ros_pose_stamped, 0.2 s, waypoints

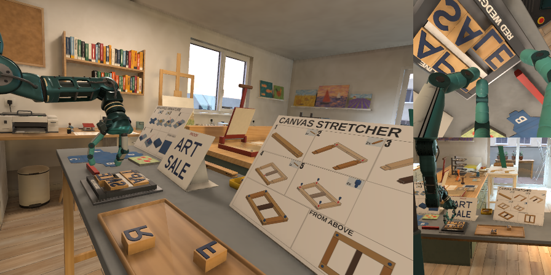R 368 203 78, -3 -1 -100, -81 59 2, 44, tips 0 -13 153, 57 33 153, -10 6 152. Base. Camera 635 -498 271, 4 99 -14, 100 -3 7
pose: {position: {x: 0.3678, y: 0.2031, z: 0.0778}, orientation: {x: 0.455, y: -0.890, z: -0.001, w: 0.016}}
gripper: {position: 0.0437}
thumb: {thumb_x: 0.0000, thumb_y: -0.0128, thumb_z: 0.1526}
index: {index_x: 0.0571, index_y: 0.0330, index_z: 0.1526}
middle: {middle_x: -0.0101, middle_y: 0.0059, middle_z: 0.1520}
base: {forward: 0.0000, left: 0.0000, turn_left: 0.000}

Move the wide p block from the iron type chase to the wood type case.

pose: {position: {x: 0.3752, y: 0.1992, z: 0.0780}, orientation: {x: 0.387, y: -0.922, z: 0.006, w: 0.026}}
gripper: {position: 0.0439}
index: {index_x: 0.0573, index_y: 0.0333, index_z: 0.1526}
middle: {middle_x: -0.0098, middle_y: 0.0059, middle_z: 0.1522}
base: {forward: -0.0002, left: 0.0000, turn_left: 0.000}
